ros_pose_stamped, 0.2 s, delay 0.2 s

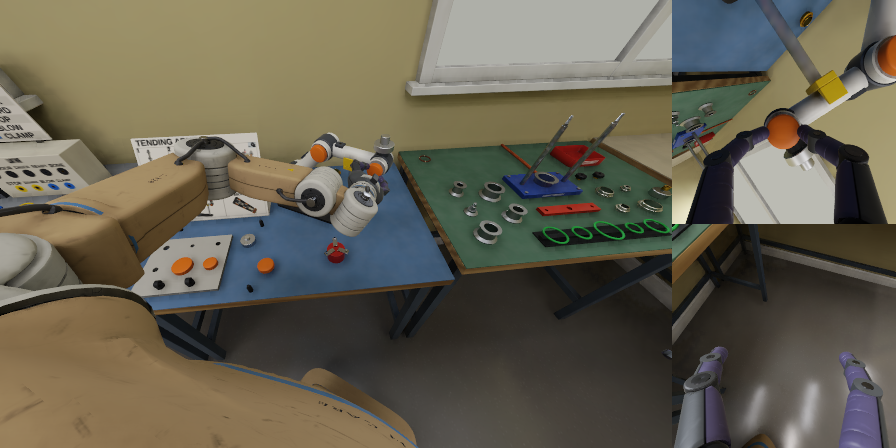R 443 -541 121, 49 -43 -76, -64 -77 2, 126, tips 0 -74 146, 0 74 147. L 584 187 266, 95 18 -27, -2 86 51, 32, tips 0 24 146, 0 -25 146. Base. Head 28 47. Camera 93 36 610, 60 32 -73, 47 -88 0
right_pose: {position: {x: 0.4434, y: -0.5405, z: 0.1210}, orientation: {x: 0.882, y: -0.318, z: 0.325, w: 0.126}}
right_gripper: {position: 0.1261}
right_thumb: {thumb_x: 0.0000, thumb_y: -0.0745, thumb_z: 0.1461}
right_index: {index_x: 0.0000, index_y: 0.0738, index_z: 0.1467}
left_pose: {position: {x: 0.5844, y: 0.1866, z: 0.2657}, orientation: {x: 0.149, y: 0.783, z: 0.221, w: 0.562}}
left_gripper: {position: 0.0315}
left_thumb: {thumb_x: 0.0000, thumb_y: 0.0235, thumb_z: 0.1456}
left_index: {index_x: 0.0000, index_y: -0.0246, index_z: 0.1460}
base: {forward: 0.0000, left: 0.0000, turn_left: 0.000}
head: {pan: 0.489, tilt: 0.819}

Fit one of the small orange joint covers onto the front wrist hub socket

right_pose: {position: {x: 0.4434, y: -0.5407, z: 0.1210}, orientation: {x: 0.882, y: -0.318, z: 0.325, w: 0.126}}
right_thumb: {thumb_x: 0.0000, thumb_y: -0.0744, thumb_z: 0.1461}
right_index: {index_x: 0.0000, index_y: 0.0736, index_z: 0.1468}
left_pose: {position: {x: 0.5877, y: 0.1860, z: 0.2664}, orientation: {x: 0.149, y: 0.784, z: 0.221, w: 0.561}}
left_gripper: {position: 0.0167}
left_thumb: {thumb_x: 0.0000, thumb_y: 0.0001, thumb_z: 0.1366}
left_index: {index_x: 0.0000, index_y: 0.0090, index_z: 0.1309}
base: {forward: 0.0001, left: 0.0001, turn_left: 0.000}
head: {pan: 0.487, tilt: 0.820}
